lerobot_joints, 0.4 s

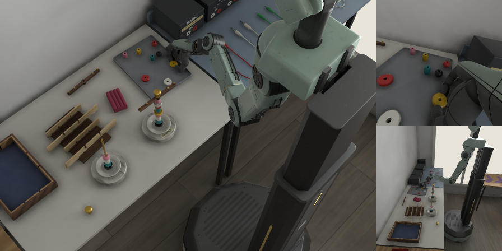R joints 28 13 78 32 -61 -16, 640 -149 2, 9 38 -92, 97 -23 1, 16, tips 23 31 128, 23 79 130, 8 53 88, -13 49 78. Torso joints 666. Base. Camera -325 785 1726, 35 -38 -85, -71 -70 2
{"j1.pos": 28.4, "j2.pos": 13.2, "j3.pos": 78.3, "j4.pos": 31.6, "j5.pos": -61.1, "j6.pos": -15.5, "grip.pos": 14, "thumb_x.pos": 22.8, "thumb_y.pos": 30.6, "thumb_z.pos": 128.2, "index_x.pos": 23.2, "index_y.pos": 78.8, "index_z.pos": 130.0, "middle_x.pos": 7.8, "middle_y.pos": 52.7, "middle_z.pos": 87.7, "ring_x.pos": -13.3, "ring_y.pos": 48.7, "ring_z.pos": 77.8, "t1.pos": 666.0, "forward.pos": 0.0, "left.pos": 0.0, "turn_left.pos": 0.0}

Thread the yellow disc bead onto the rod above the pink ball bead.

{"j1.pos": 27.2, "j2.pos": 12.2, "j3.pos": 84.2, "j4.pos": 29.5, "j5.pos": -65.3, "j6.pos": -11.1, "grip.pos": 10, "thumb_x.pos": 21.9, "thumb_y.pos": 32.3, "thumb_z.pos": 128.1, "index_x.pos": 23.3, "index_y.pos": 75.5, "index_z.pos": 129.8, "middle_x.pos": 7.8, "middle_y.pos": 52.7, "middle_z.pos": 81.1, "ring_x.pos": -13.3, "ring_y.pos": 48.7, "ring_z.pos": 72.2, "t1.pos": 666.0, "forward.pos": 0.0, "left.pos": 0.0, "turn_left.pos": 0.0}
